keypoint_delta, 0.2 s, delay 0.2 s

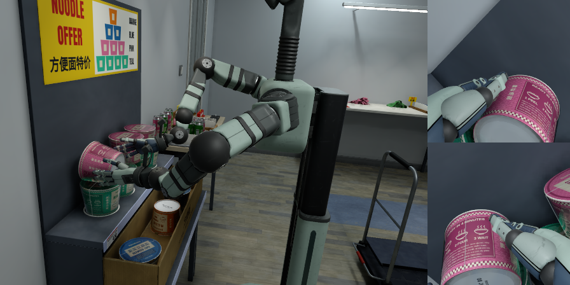R -279 381 1031, -51 31 -80, -79 20 58, 35, tips 58 74 73, 28 116 86, 4 127 88, -18 117 87. L -284 390 961, -39 -4 92, 87 -35 35, 35, tips 57 -74 73, 28 -119 84, 4 -124 91, -19 -120 84. Base. Camera 773, 2 29 96, 100 -7 0

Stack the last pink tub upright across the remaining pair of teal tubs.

R474483516525489488527523486t500501500i500502497m500500500r500502497 L487461500510531504513553499t500500500i500500500m500498497r500500500 B500500500
